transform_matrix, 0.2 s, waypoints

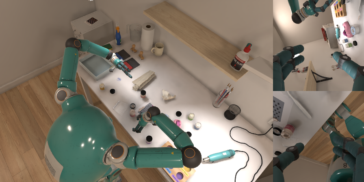R 306 -92 158, -18 34 -92, -80 -59 -6, 57, tips 0 -38 145, 12 36 146, -12 36 146. L 471 195 261, 0 -100 -1, 34 1 -94, 57, tips 0 38 146, 12 -36 147, -12 -36 147. Base. Camera -59 -478 1305, 38 42 -82, 77 -64 3
right matrix: 0.565 -0.805 -0.183 0.306 -0.732 -0.591 0.339 -0.092 -0.381 -0.057 -0.923 0.158; gripper: 0.057; thumb: 0.000 -0.038 0.145; index: 0.012 0.036 0.146; middle: -0.012 0.036 0.146
left matrix: -0.942 0.336 0.003 0.471 0.000 0.008 -1.000 0.195 -0.336 -0.942 -0.007 0.261; gripper: 0.057; thumb: 0.000 0.038 0.146; index: 0.012 -0.036 0.147; middle: -0.012 -0.036 0.147
base: 0.000 0.000 0.000

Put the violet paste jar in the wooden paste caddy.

right matrix: 0.615 -0.780 -0.115 0.317 -0.758 -0.625 0.184 -0.135 -0.215 -0.026 -0.976 0.142; index: 0.012 0.037 0.146; middle: -0.012 0.037 0.146
left matrix: -0.942 0.336 0.003 0.471 0.000 0.008 -1.000 0.195 -0.336 -0.942 -0.008 0.261; index: 0.012 -0.037 0.147; middle: -0.012 -0.037 0.147
